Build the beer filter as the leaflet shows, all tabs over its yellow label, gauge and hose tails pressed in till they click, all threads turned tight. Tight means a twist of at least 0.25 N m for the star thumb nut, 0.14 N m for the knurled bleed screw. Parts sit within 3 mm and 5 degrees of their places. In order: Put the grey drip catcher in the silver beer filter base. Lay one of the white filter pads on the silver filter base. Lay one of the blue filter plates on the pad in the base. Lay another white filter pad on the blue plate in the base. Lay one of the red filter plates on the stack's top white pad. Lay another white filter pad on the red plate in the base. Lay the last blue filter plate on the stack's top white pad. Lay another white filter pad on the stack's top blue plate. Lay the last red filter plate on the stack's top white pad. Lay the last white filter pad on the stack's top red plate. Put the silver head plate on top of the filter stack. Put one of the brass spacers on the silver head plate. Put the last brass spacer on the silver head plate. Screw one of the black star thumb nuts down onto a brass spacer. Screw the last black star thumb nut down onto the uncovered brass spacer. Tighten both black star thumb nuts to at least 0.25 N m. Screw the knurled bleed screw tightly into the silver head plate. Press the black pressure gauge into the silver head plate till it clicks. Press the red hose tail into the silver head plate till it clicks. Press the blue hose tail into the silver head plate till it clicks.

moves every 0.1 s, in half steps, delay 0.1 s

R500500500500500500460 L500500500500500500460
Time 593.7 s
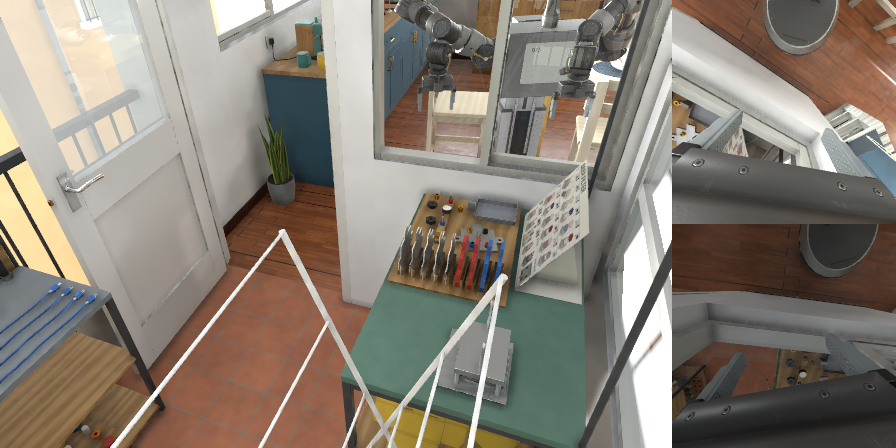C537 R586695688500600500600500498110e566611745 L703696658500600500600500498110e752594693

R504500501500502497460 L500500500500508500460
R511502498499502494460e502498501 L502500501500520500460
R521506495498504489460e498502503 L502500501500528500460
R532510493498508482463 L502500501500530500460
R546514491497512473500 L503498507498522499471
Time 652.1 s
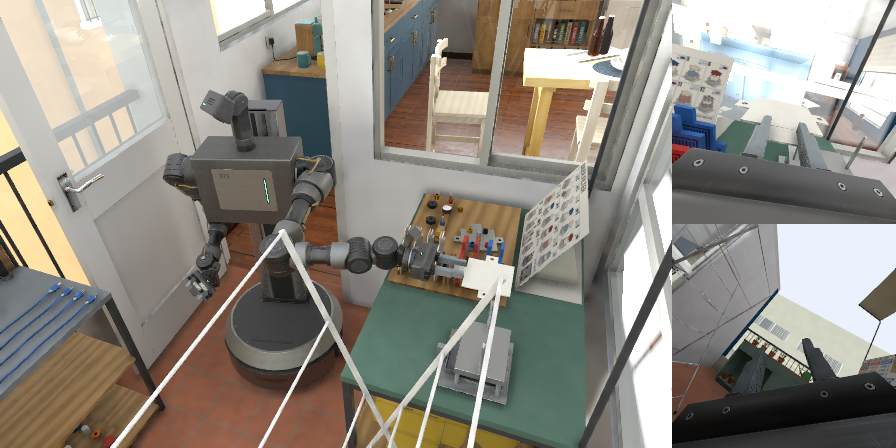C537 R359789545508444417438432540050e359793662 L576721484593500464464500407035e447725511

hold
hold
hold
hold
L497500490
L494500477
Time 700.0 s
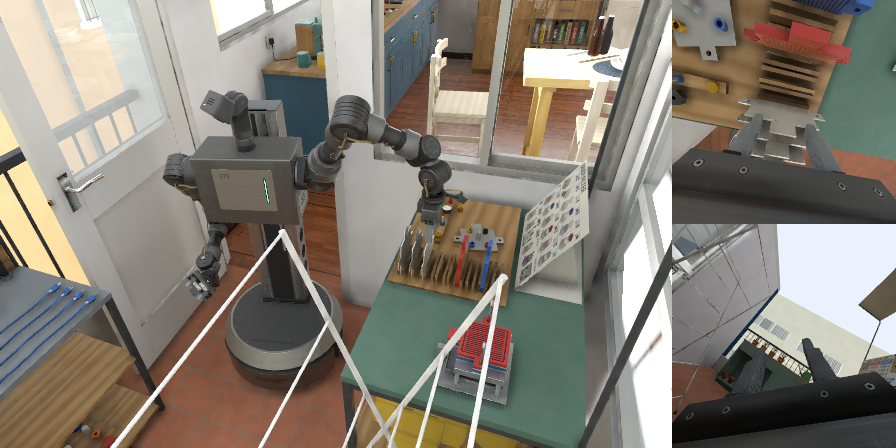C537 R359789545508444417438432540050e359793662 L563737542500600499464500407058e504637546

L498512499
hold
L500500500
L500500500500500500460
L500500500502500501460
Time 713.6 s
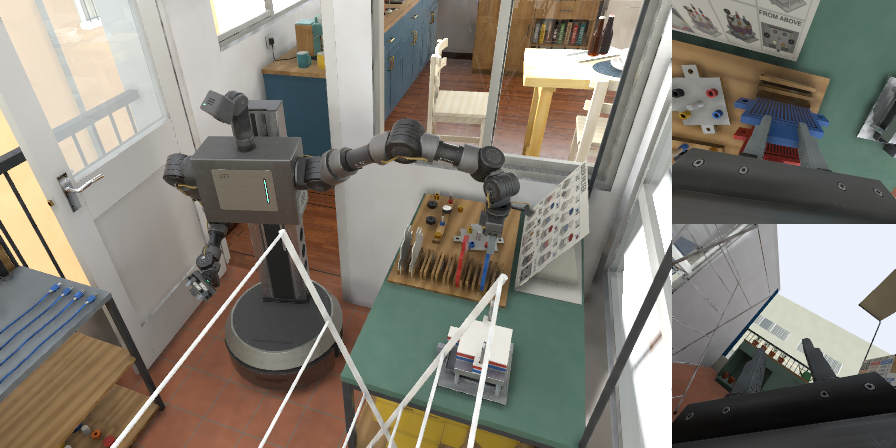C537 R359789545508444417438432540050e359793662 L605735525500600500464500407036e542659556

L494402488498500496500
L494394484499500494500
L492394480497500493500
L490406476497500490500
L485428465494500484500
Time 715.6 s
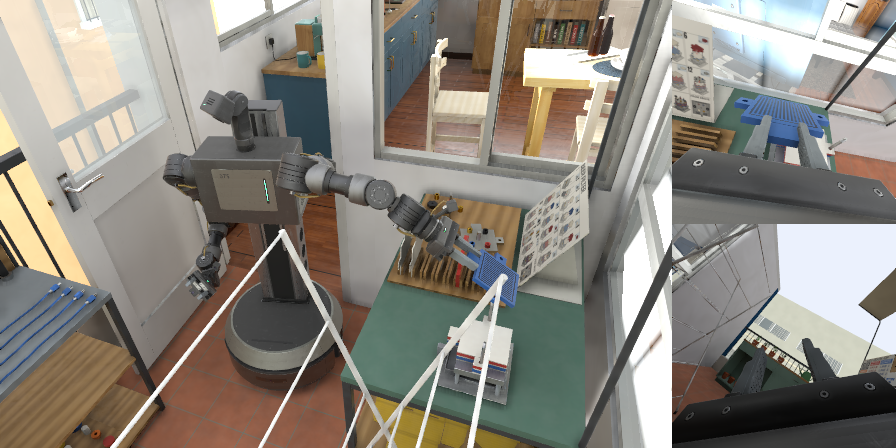C537 R359789545508444417438432540050e359793662 L579705472581549468463500407036e467661520

L465516441485500462500
L469530444486500464500
L474550450486500464500e468616473
L478564458485500465500
L483564469488500472500
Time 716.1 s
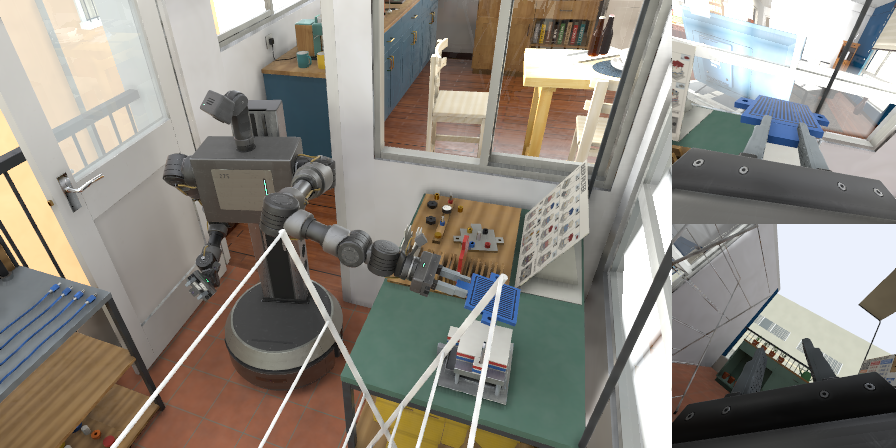C537 R359789545508444417438432540050e359793662 L570715455593511464464500407036e451695510

L489554478492500480500
L494532488495500487500
L498514496
L500504500
L499502502
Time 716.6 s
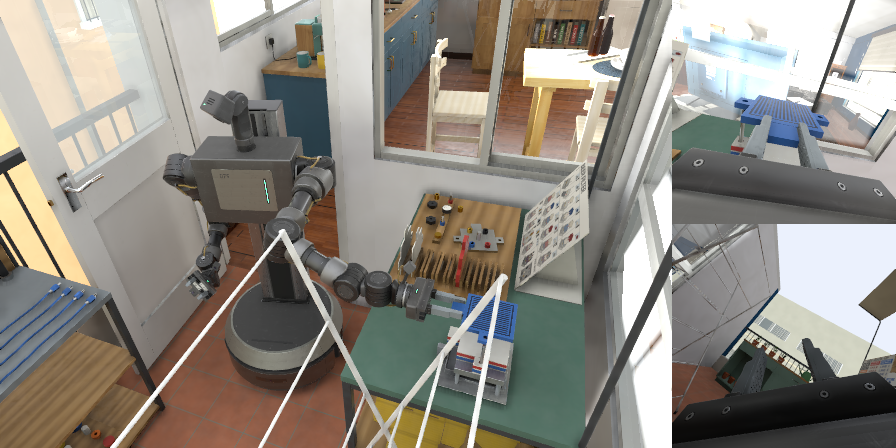C537 R359789545508444417438432540050e359793662 L569724452593500464464500407036e451709509

hold
hold
hold
L502498501500500497500
hold
L500498500
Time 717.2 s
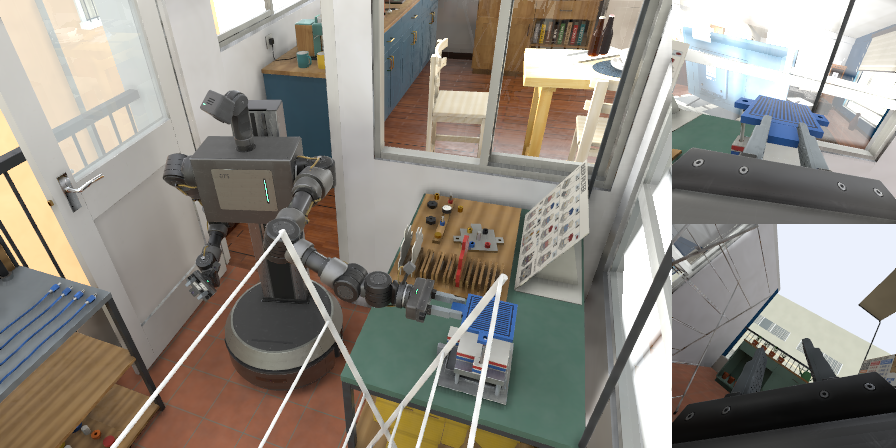C537 R359789545508444417438432540050e359793662 L569724452593500464464500407036e451709509

hold
hold
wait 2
L500500500
L500502500
hold
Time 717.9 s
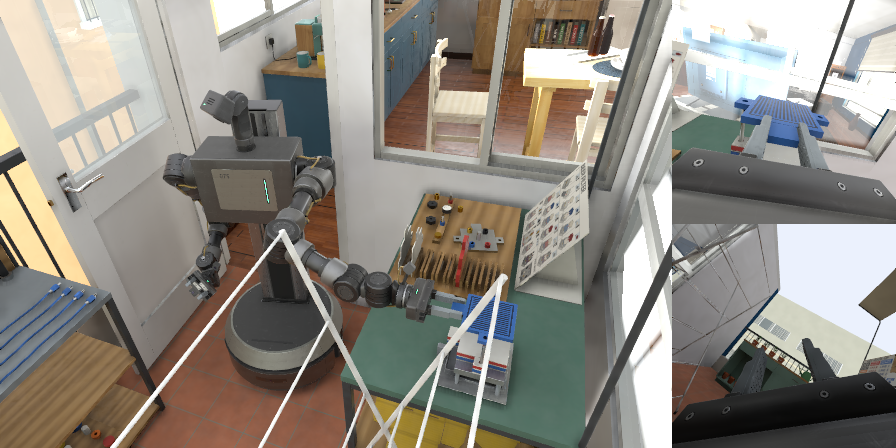C537 R359789545508444417438432540050e359793662 L569724452593500464464500407036e451709509

L500504500500500497500
L500504500
L500506500
L500514503
L500524503
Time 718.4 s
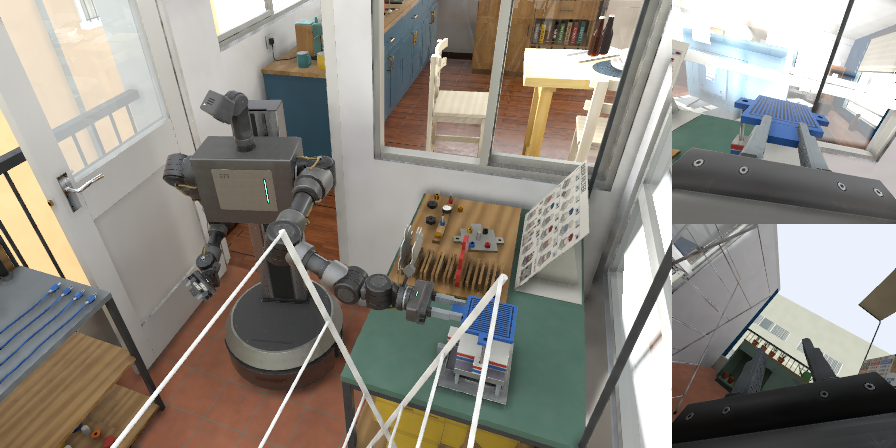C537 R359789545508444417438432540050e359793662 L569726452593499464464500407036e451711509

L500534500
L498542499
L500550500
L500552500
L500546500
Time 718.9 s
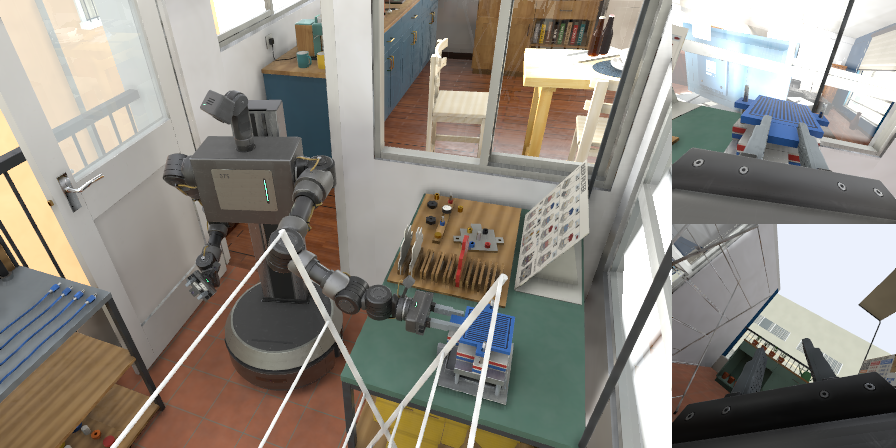C537 R359789545508444417438432540050e359793662 L569739452593499464464500407036e453720509

L499536502
L499522502
L500512500
hold
L500500500
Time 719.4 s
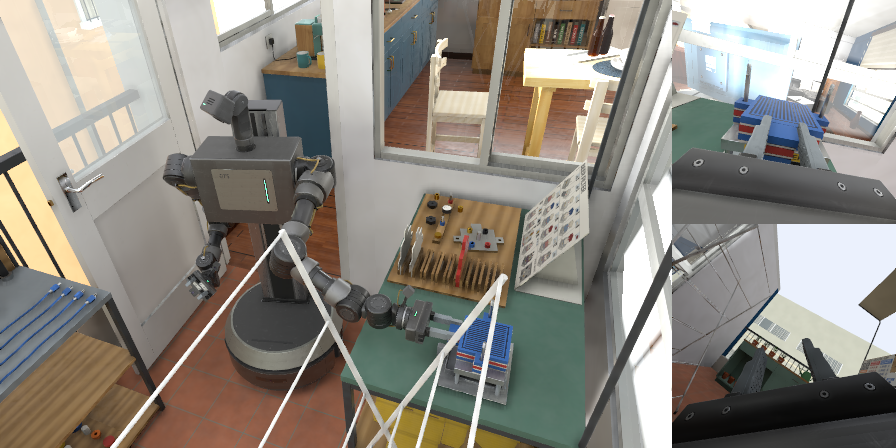C537 R359789545508444417438432540050e359793662 L569744452593499464464500407036e454725510

hold
hold
L500500500500500500522
hold
hold
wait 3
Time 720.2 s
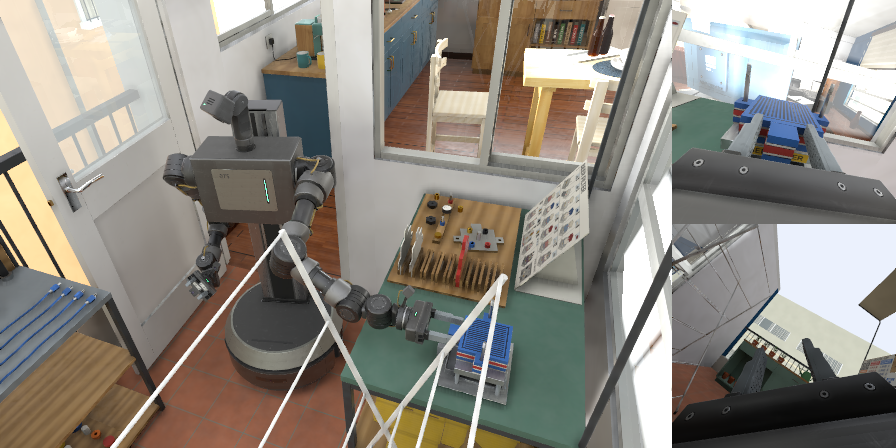C537 R359789545508444417438432540050e359793662 L569744452593499464464500407058e454725509

L497494500
L495482504
L489468512500500503500
L483456525503500507500e466440503
L479452547507500515500
L477458572510500524500
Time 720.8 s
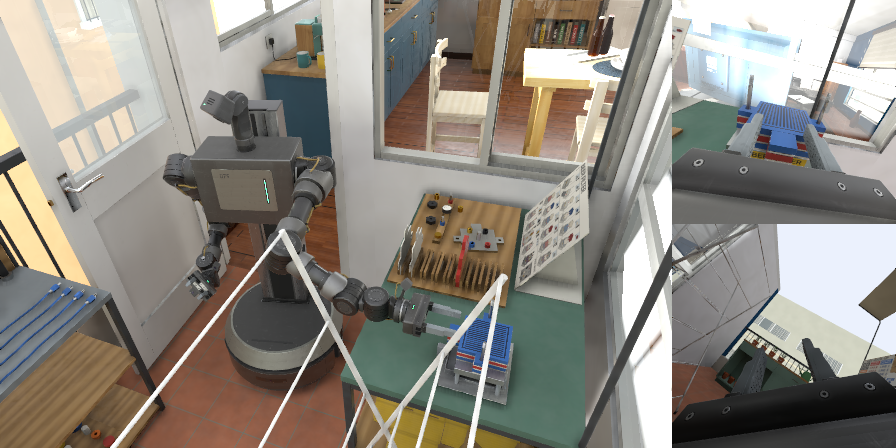C537 R359789545508444417438432540050e359793662 L566737456593503464464500407058e447713510

L476468590513500531500
L476476600514498536500
L477482606515498538500e482376529
L476484608515500538500e498370535
L475486605515500538500e511370540
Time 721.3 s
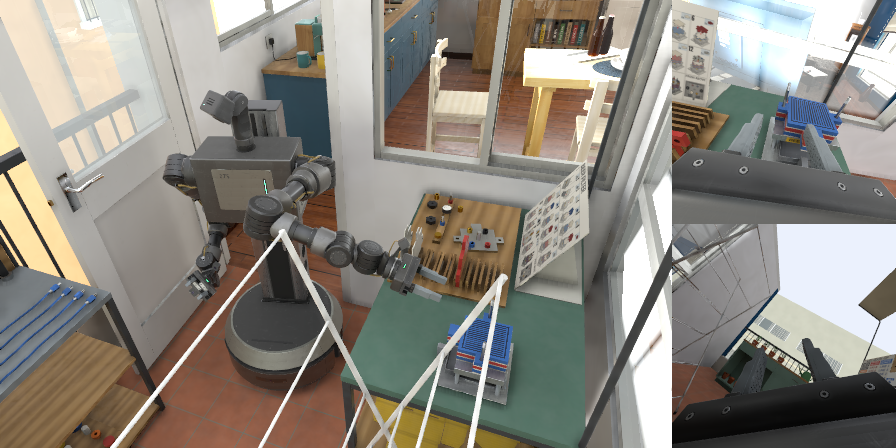C537 R359789545508444417438432540050e359793662 L560730478589531465464500407058e440689515

L478486602514498539500e524370546
L483490593515498538500e542376549
L490496584517500539500e556388549
L494500574517500539500e567402547
L499502568516500540500
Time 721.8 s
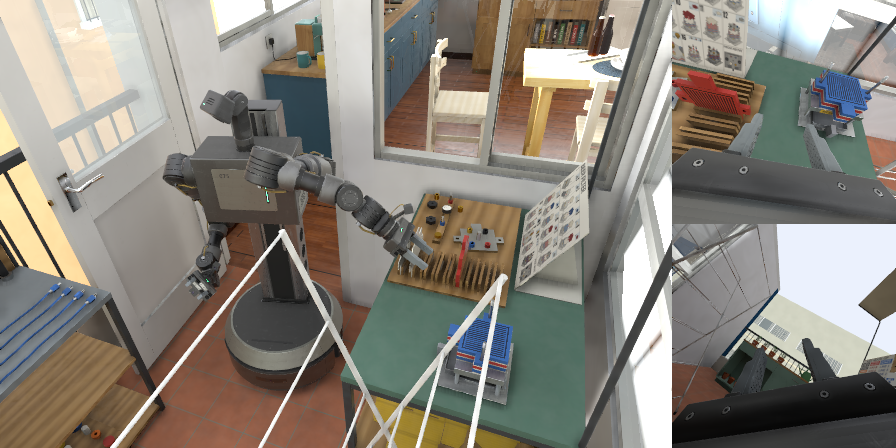C537 R359789545508444417438432540050e359793662 L554727504573562472464500407058e447657527

L501502564514500539500
L504502564515500538500
L502502563515500538500
L501500564515500538500
L501500564515500538500e574460544
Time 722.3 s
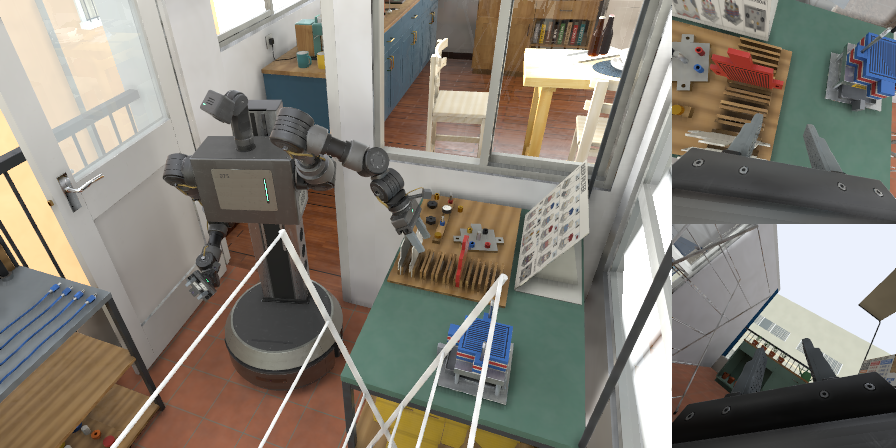C537 R359789545508444417438432540050e359793662 L554727524543589483463500407058e470635541

L500498563515500538500e574466544
L500498563515500538500e570476539
L501500562515500535500e571484535
L501504554513500531500
L500510542510500524500
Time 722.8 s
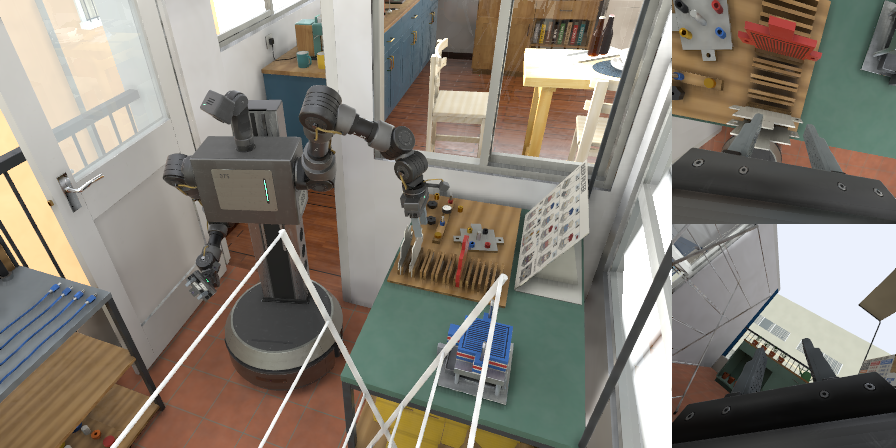C537 R359789545508444417438432540050e359793662 L554727541511599495463500407058e489629552

L498514528507500517500
L498512513
L499508504503498502500
hold
L500502500500500500500
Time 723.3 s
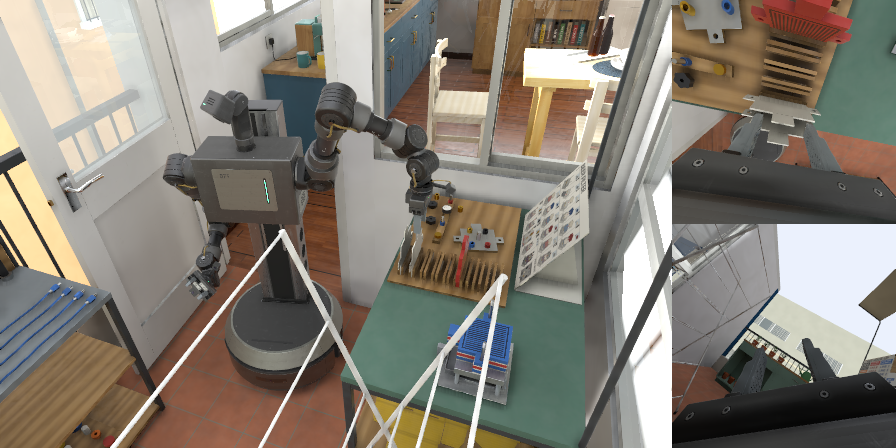C537 R359789545508444417438432540050e359793662 L554730546500600500464500407058e494630552

hold
hold
hold
hold
hold
L502506501
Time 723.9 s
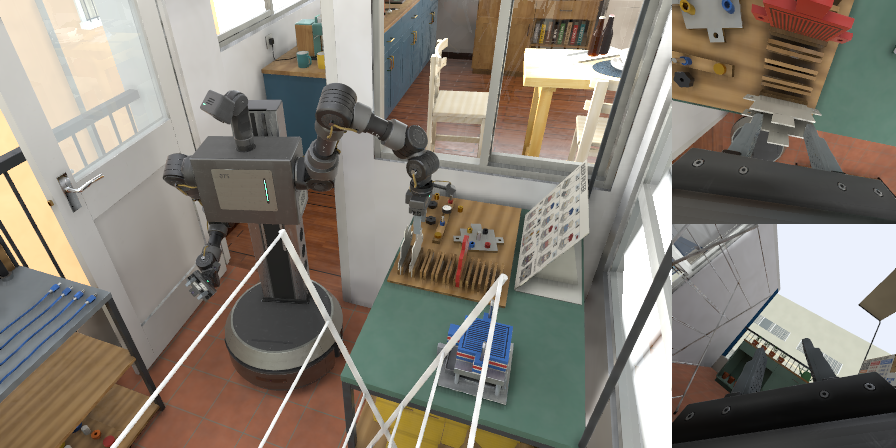C537 R359789545508444417438432540050e359793662 L554730546500600500464500407058e494630552

L502514501
L500526500
L500534500
L500536500
L500534500
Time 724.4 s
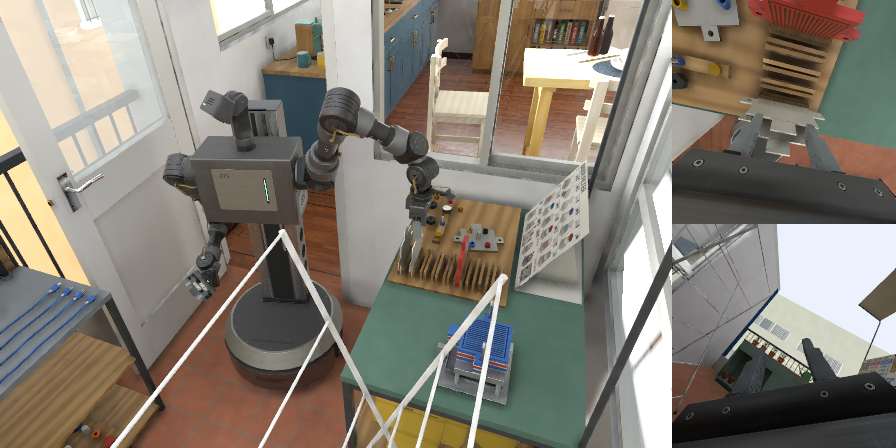C537 R359789545508444417438432540050e359793662 L554736546500600500464500407058e497632550

L500522500
L500512500
hold
hold
L500500500500500500460
L500500500500500500460
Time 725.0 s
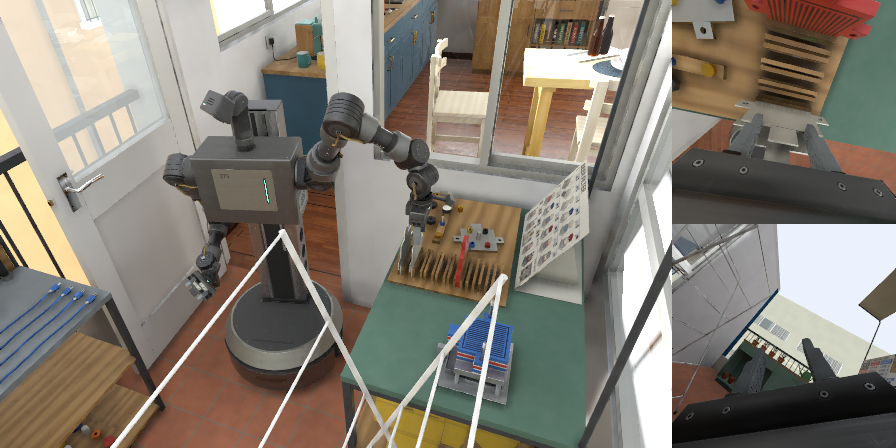C537 R359789545508444417438432540050e359793662 L554741546500600500464500407058e499635547

L500500500500500500460
L500498500500500500460
L500498500500500500464
L500500500
L500498500
L498490499
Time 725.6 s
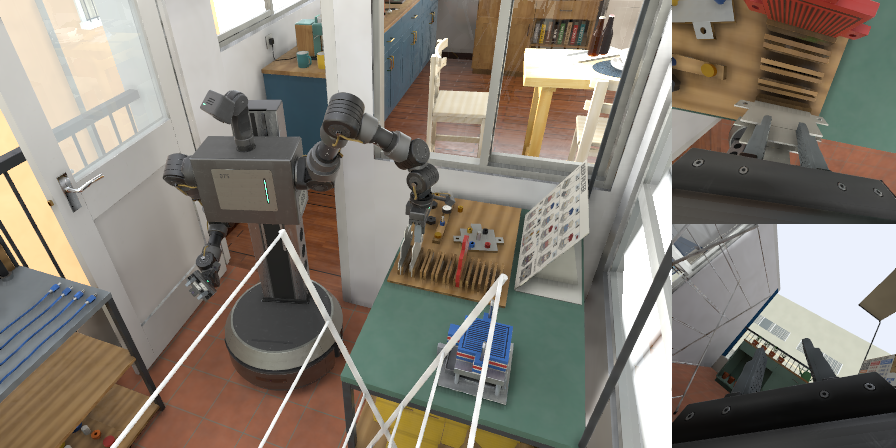C537 R359789545508444417438432540050e359793662 L554740546500600500463500407035e499635547

L497480493
L491466479500500497500
L483456461498500496500e462482512
L476452440497500493500e451482510
L474454423495500489500
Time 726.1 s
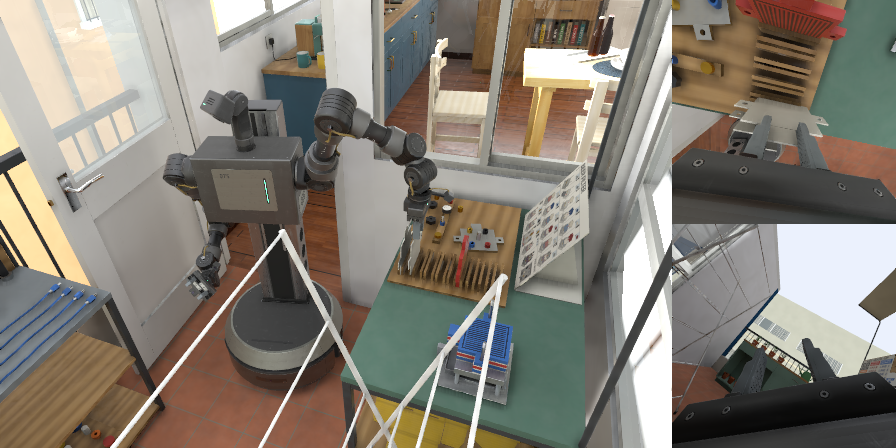C537 R359789545508444417438432540050e359793662 L552733540501600500464500407035e494632549

L476462415493500485500
L478466413493500483500
L489472419491500479500
L497476424487502474500
L505478430487500469500e439516482
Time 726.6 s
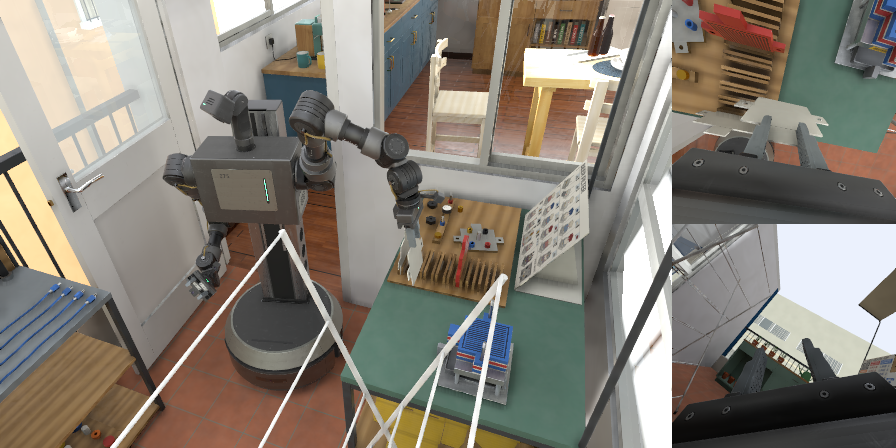C537 R359789545508444417438432540050e359793662 L547723517518598493464500407035e478632546

L508478433487500466500
L508478433485500465500
L509478431485500465500
L508476433485500465500
L508476433486500464500
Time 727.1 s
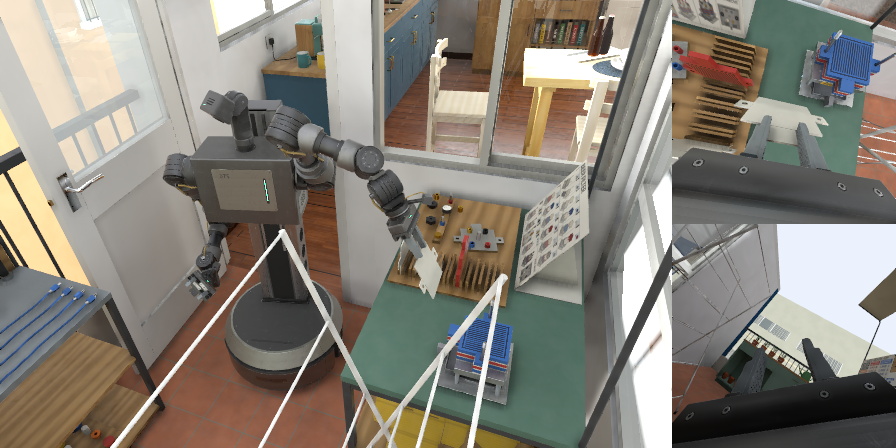C537 R359789545508444417438432540050e359793662 L549716497550584480464500407035e459641538

L508476433486500464500
L508476433485500465500e453544472
L507474434485500465500e457546475
L509474435485500465500
L507478434486500464500
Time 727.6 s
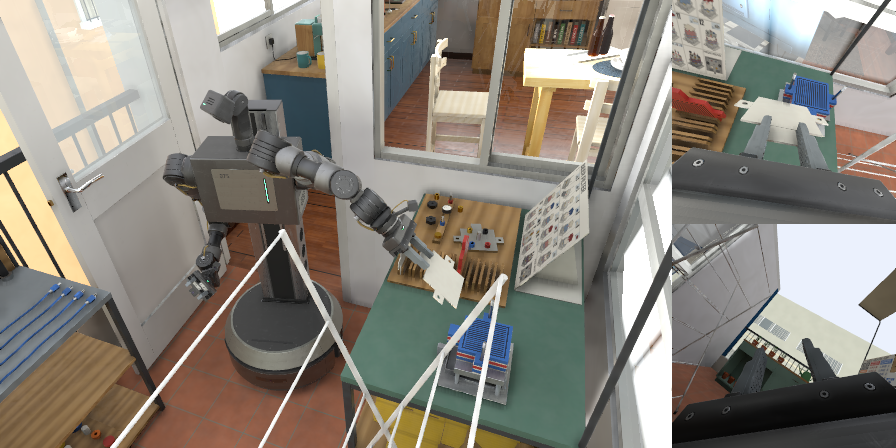C537 R359789545508444417438432540050e359793662 L552710479574561471464500407035e446654530

L512484435486500464500
L520500441486500464500
L529514445485502465500
L538532449485502465500
L543544452486500464500
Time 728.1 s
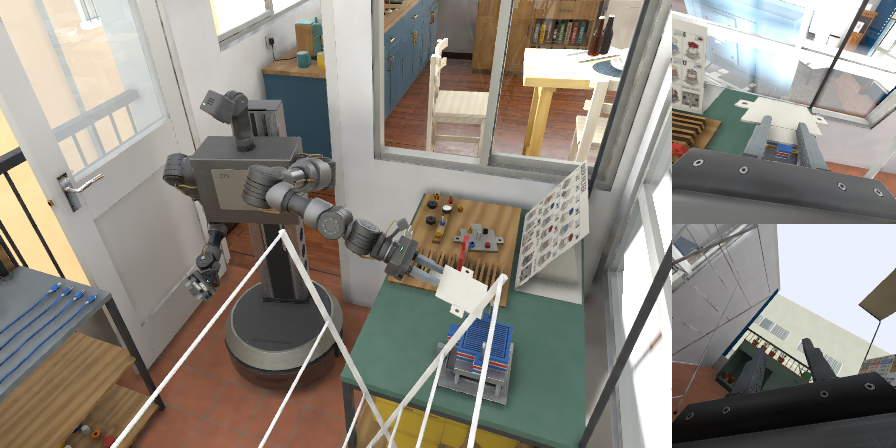C537 R359789545508444417438432540050e359793662 L558711463589530465463500407035e443677518

L544548455487500466500e529614455
L543548459487500469500e535610464
L535542471490500473500e537598472
L525534478492500480500
L512520489495500489500
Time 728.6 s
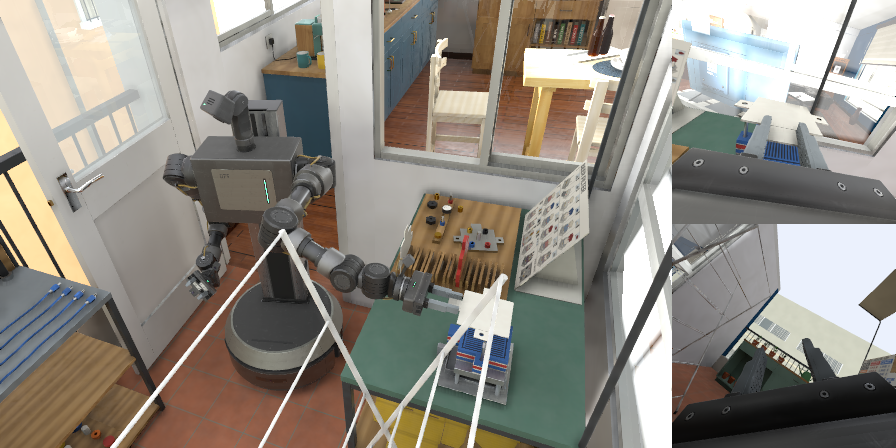C537 R359789545508445417438432540050e359793662 L568723453593503463463500407035e451703509

L505510496
L502504501500500497500
L502502501
hold
hold
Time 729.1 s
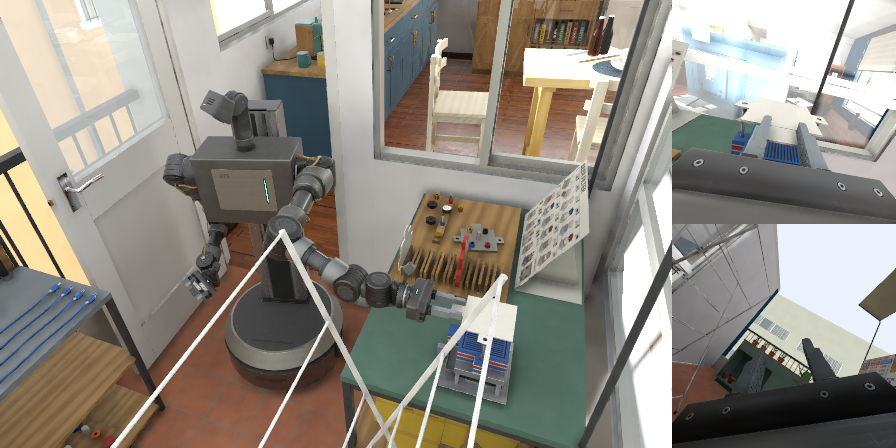C537 R359789545508444417438432540050e359793662 L569725452593500463463500407035e452707509

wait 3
L500502500
L498502499
L500504497
L501504498
L500504500
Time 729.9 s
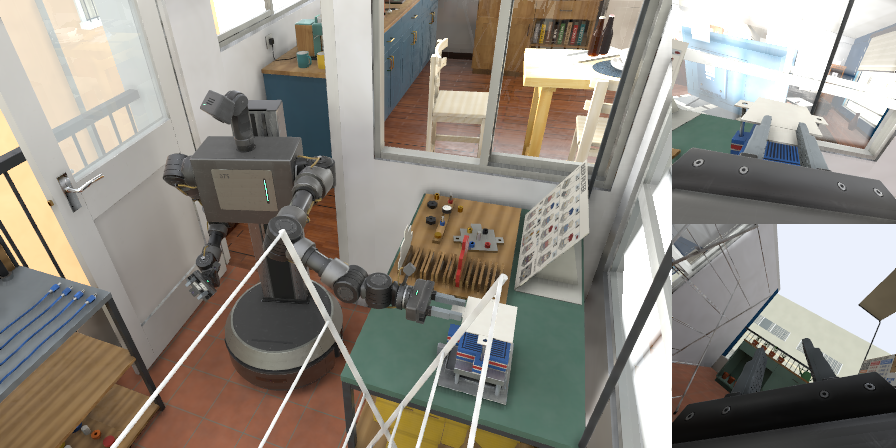C537 R359789545508444417438432540050e359793662 L569725452593500464464500407035e452707509

L500506500
L500512500
L500520500
L500530500
L500538500
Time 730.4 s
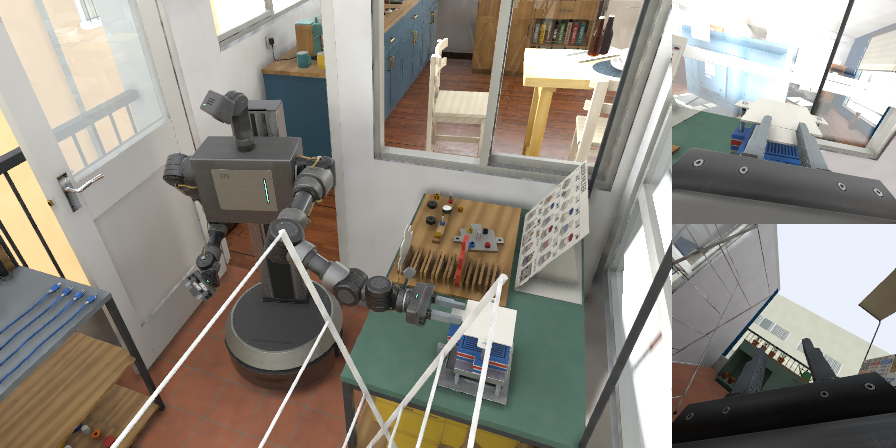C537 R359789545508444417438432540050e359793662 L569729452593500463463500407035e453709508

L500544500
L499546502
L500540500
L500530500
L502518501
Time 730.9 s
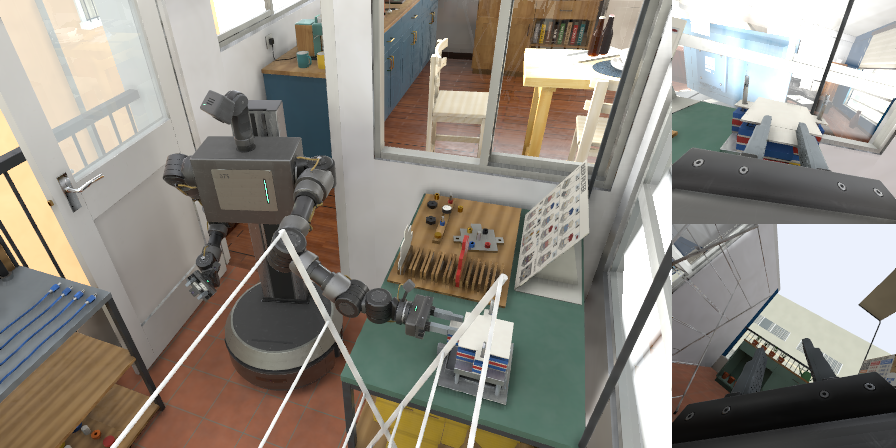C537 R359789545508444417438432540050e359793662 L569740452593500464464500407035e454717509

L500510500
L500504500
hold
hold
L500502500500500500523
hold
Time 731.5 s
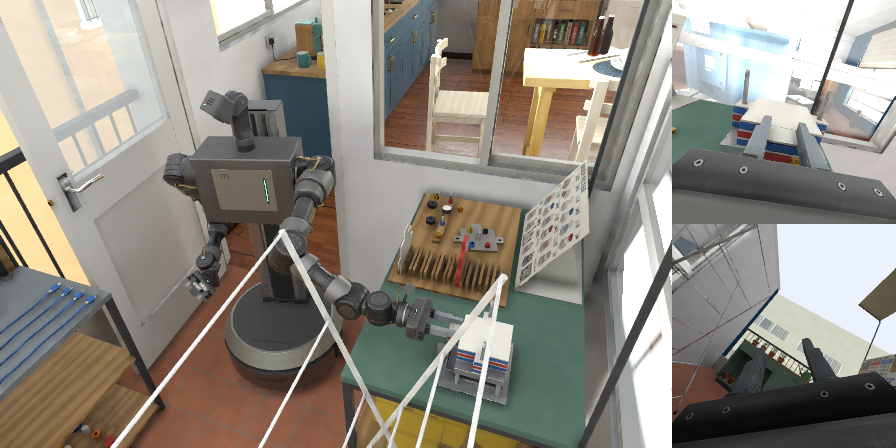C537 R359789545508444417438432540050e359793662 L569742452593500463463500407035e454719509

hold
hold
L496492502
L491484506
L484474516500500503500
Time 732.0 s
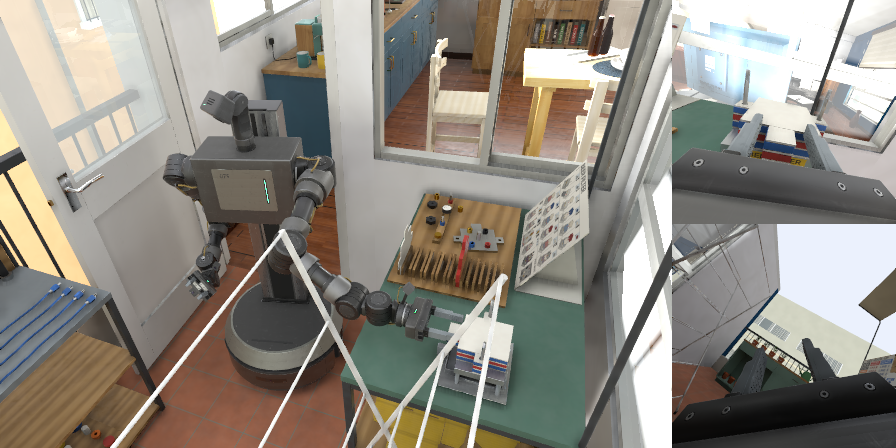C537 R359789545508444417438432540050e359793662 L568741452593500463463500407058e453718509

L483466532504500508500
Re498500499 L488466552506500516500e468422507
L498472572510500524500
L510482587513498531500
L515488596515498535500
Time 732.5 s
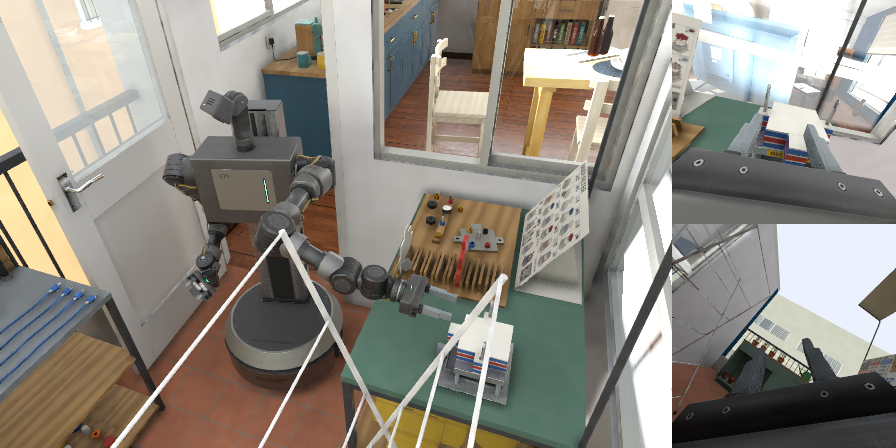C537 R359789545508444417438432540050e359793662 L566734465592515464463500407058e447704510

L518492600514500536500e527380517
L516492602515500538500e546374522
L516494602515498538500e560376530
L518492600515498538500
L518494596515500538500
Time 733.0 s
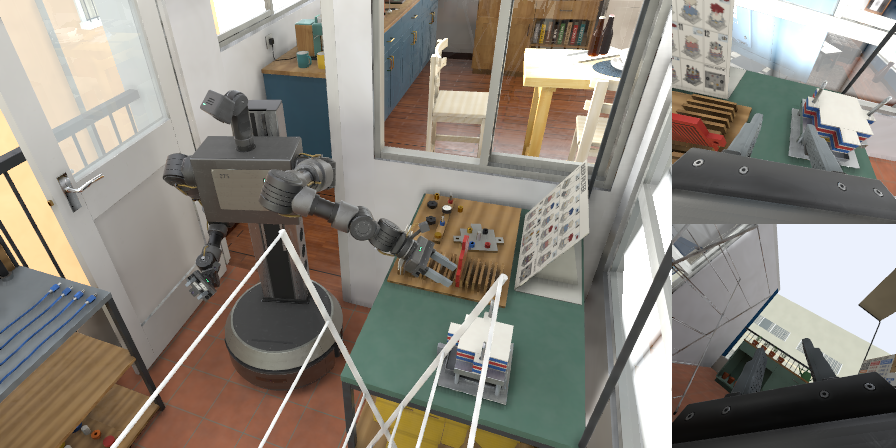C537 R359789545508444417438432540050e359793662 L571731495580552469464500407058e459666518

L518494589514500536500
L519494577515500538500e591406559
L521496561515500538500
L525496552515500538500
L526496543515500538500
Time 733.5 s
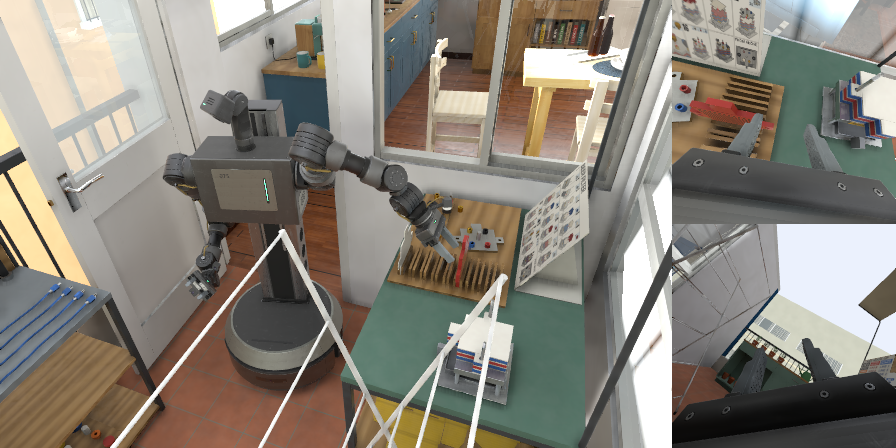C537 R359789545508444417438432540050e359793662 L575730513559577477463500407058e477647530

L526496536514500536500
L526496536514500536500
L526496536515500538500
L527494538515500538500
L525494537515500535500
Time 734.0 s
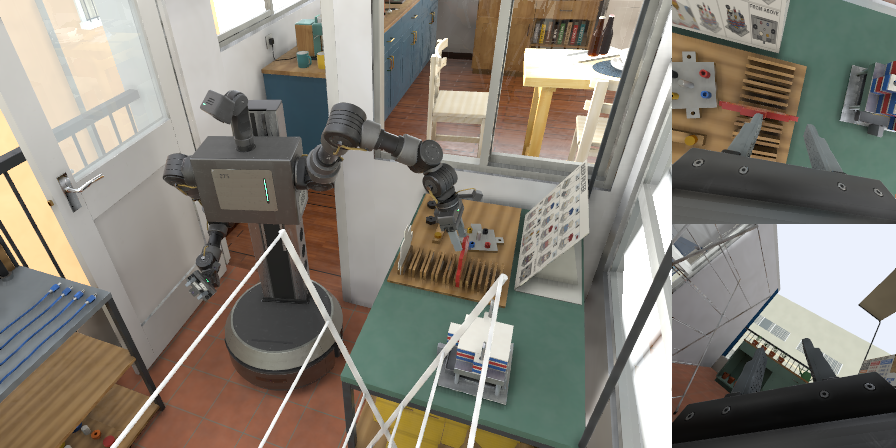C537 R359789545508444417438432540050e359793662 L582729523529595488463500407058e500640541

L525496534513498534500
L523498530513498531500
L517504524510500524500
L510508517506500516500
L504508508503500507500
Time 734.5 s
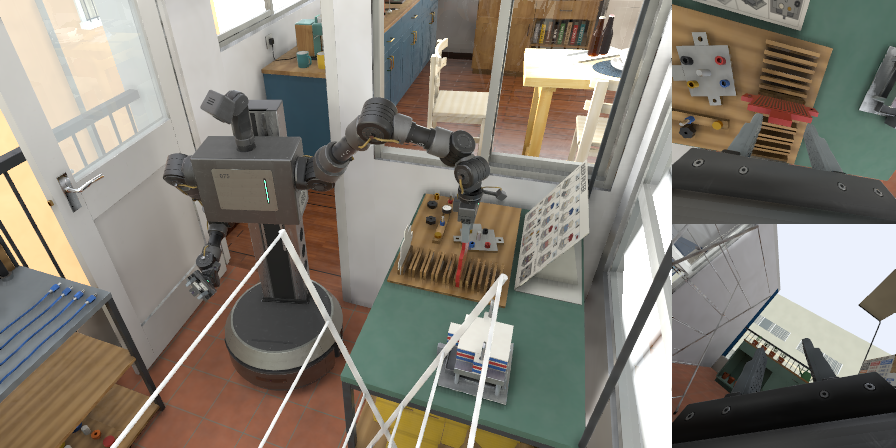C537 R359789545508444417438432540050e359793662 L588729532502600499464500407058e522642553

L499506502500500503500
L498504499
hold
hold
hold
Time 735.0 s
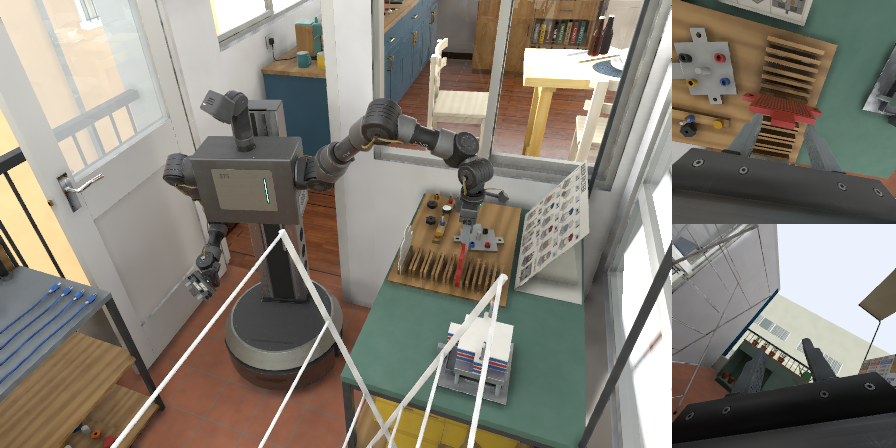C537 R359789545508444417438432540050e359793662 L588730532500600500464500407058e525643554

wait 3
L500506500
L499514502
L499526502
L499534502
L500536500
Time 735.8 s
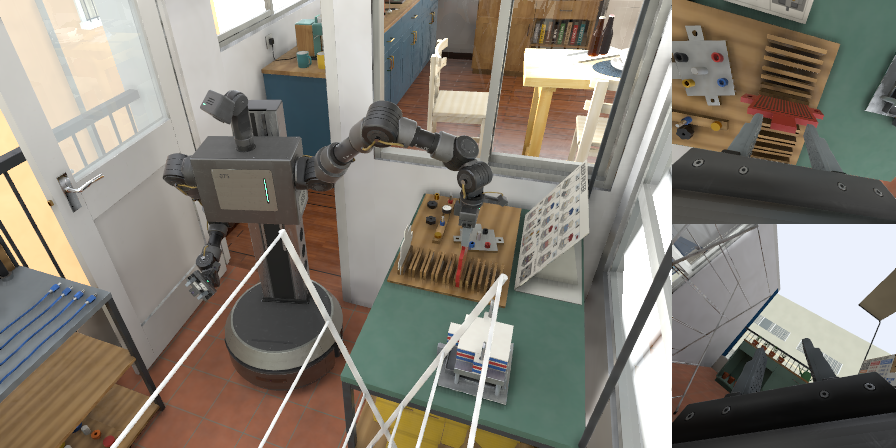C537 R359789545508444417438432540050e359793662 L588735532500600500464500407058e526645552

L500532500
L500522500
L500510500
L499504502
hold
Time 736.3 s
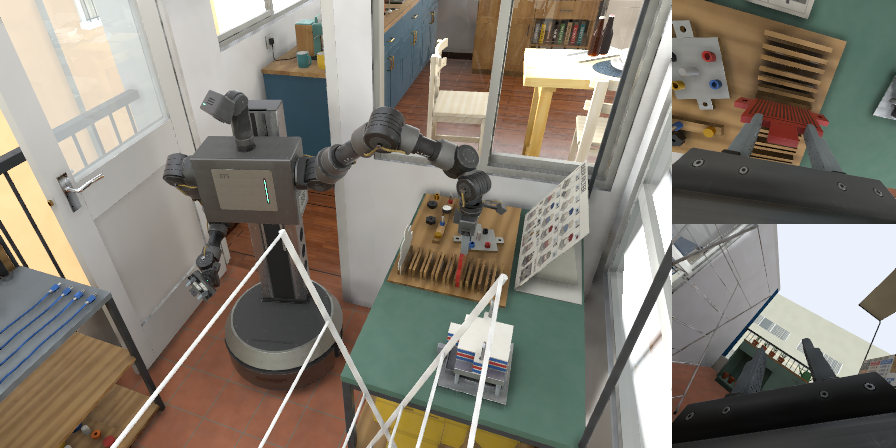C537 R359789545508444417438432540050e359793662 L588741532500600500464500407058e527648550

hold
L500500500500500500460
L500500500500500500460
L500498500500500500460
L500498500500500500460
L500500500500500500462
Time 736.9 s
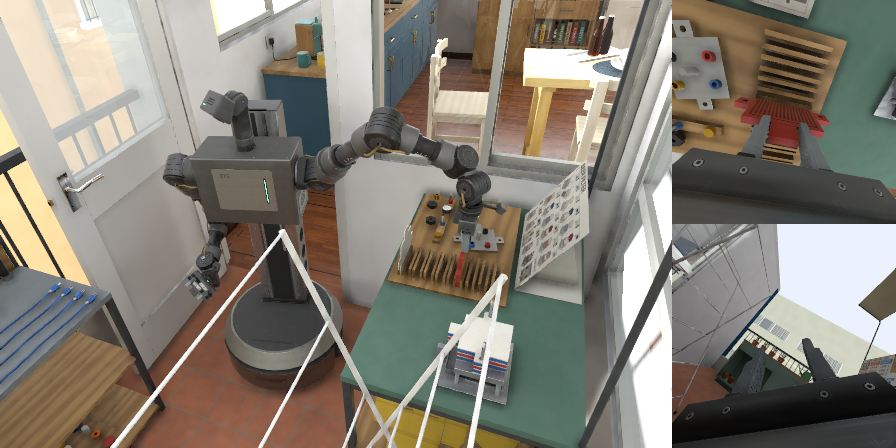C537 R359789545508444417438432540050e359793662 L588741532500600500464500407036e527648550

hold
L500498500
L498488499
L496474495
L493452483500500497500
L489432470499500494500
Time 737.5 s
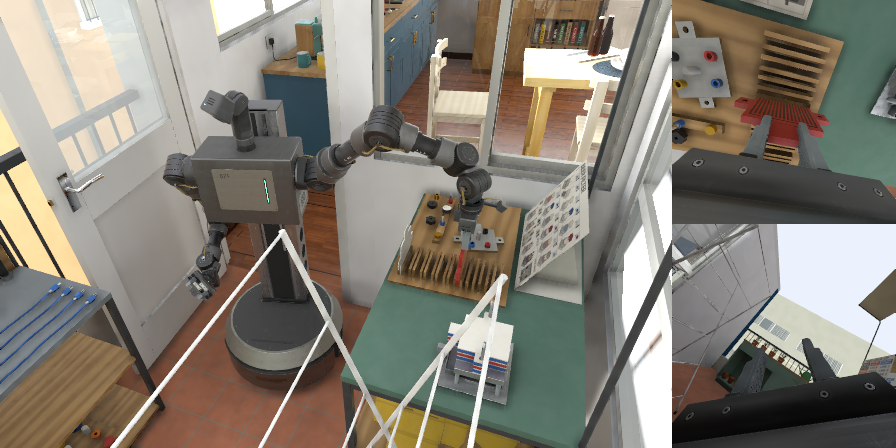C537 R359789545508444417438432540050e359793662 L588735531500600500464500407036e525646551

L485418455497500493500
L481412443495500489500
L478412438495500489500
L476416437495500489500
L475434438494500484500
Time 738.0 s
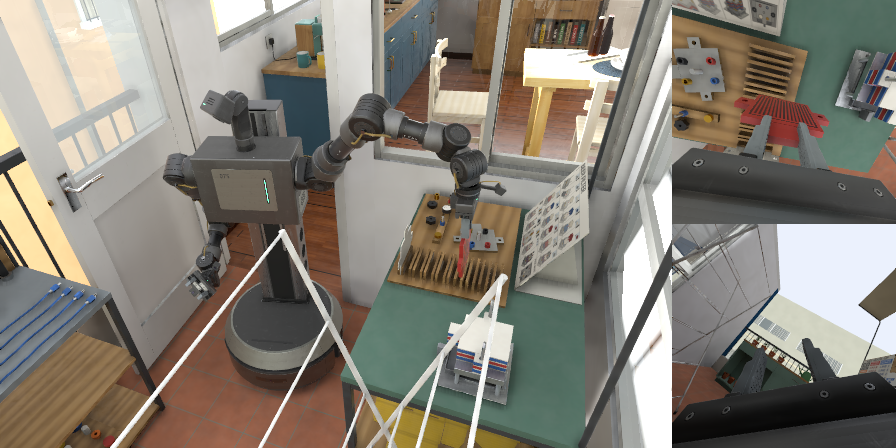C537 R359789545508444417438432540050e359793662 L582713516509600497464500407036e515638553

L474452443491500479500
L474474447488500472500e419484473
L474488450487500466500
L473496452488500465500
L473500452488500465500
